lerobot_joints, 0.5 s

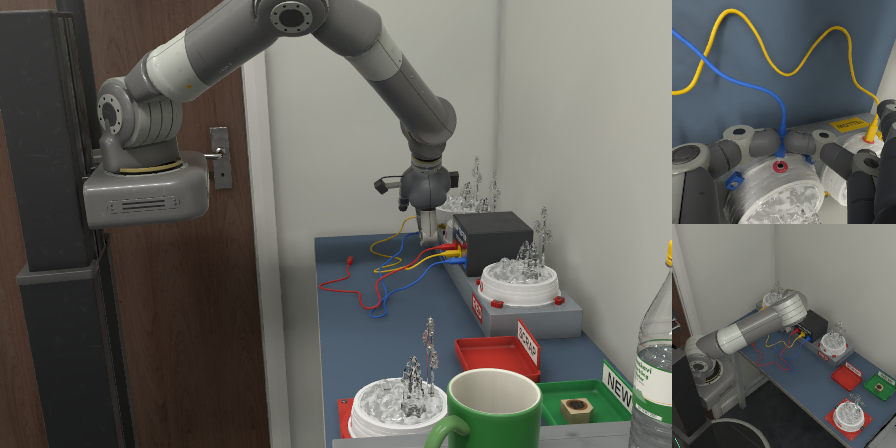R joints 48 59 57 108 -51 40 -68, 602 66 872, 9 40 -91, 12 90 41, 2, tips 0 -16 157, 30 101 174, 0 10 159, -30 96 176. Torso joints 785. Camera 190 -1255 1303, 16 95 -28, 98 -18 -4
{"j1.pos": 48.2, "j2.pos": 59.2, "j3.pos": 56.6, "j4.pos": 108.3, "j5.pos": -50.8, "j6.pos": 40.3, "j7.pos": -68.3, "grip.pos": 1, "thumb_x.pos": 0.0, "thumb_y.pos": -15.8, "thumb_z.pos": 156.7, "index_x.pos": 30.3, "index_y.pos": 100.9, "index_z.pos": 174.1, "middle_x.pos": 0.0, "middle_y.pos": 9.8, "middle_z.pos": 159.3, "ring_x.pos": -30.3, "ring_y.pos": 95.8, "ring_z.pos": 175.7, "t1.pos": 785.3}

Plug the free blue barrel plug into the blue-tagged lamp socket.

{"j1.pos": 46.6, "j2.pos": 61.2, "j3.pos": 56.4, "j4.pos": 105.0, "j5.pos": -51.7, "j6.pos": 42.2, "j7.pos": -72.1, "grip.pos": 0, "thumb_x.pos": 0.0, "thumb_y.pos": 4.7, "thumb_z.pos": 143.4, "index_x.pos": 30.3, "index_y.pos": 100.6, "index_z.pos": 174.3, "middle_x.pos": 0.0, "middle_y.pos": -22.7, "middle_z.pos": 133.7, "ring_x.pos": -30.3, "ring_y.pos": 95.5, "ring_z.pos": 175.8, "t1.pos": 785.4}
